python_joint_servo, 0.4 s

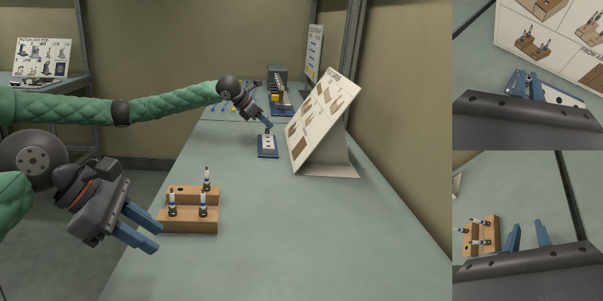R joints 58 38 -39 111 -132 85 46, 869 -176 98, 68 24 -69, 14 -97 -20, 30. L joints 66 51 -46 78 -139 69 37, 1033 587 66, 71 24 -66, 32 -95 0, 9. Torso joints 452. Base. Camera 1050 -592 430, -14 92 -38, 99 15 2
right.servo_j([1.011, 0.658, -0.679, 1.937, -2.311, 1.491, 0.802])
right.gripper.move(0.030)
left.servo_j([1.153, 0.886, -0.811, 1.355, -2.434, 1.207, 0.642])
left.gripper.move(0.009)
torso.move(0.452)
base.move(0.000, 0.000, 0.000)

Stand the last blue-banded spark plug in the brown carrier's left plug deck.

left.servo_j([1.186, 0.885, -0.804, 1.369, -2.422, 1.241, 0.628])
left.gripper.move(0.000)
